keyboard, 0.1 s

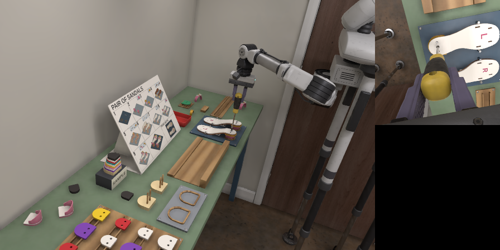R 298 539 1318, 0 100 0, -94 0 34, 31. Base. Camera 761, 5 47 88, 99 -11 0

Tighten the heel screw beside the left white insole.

> e12 x9
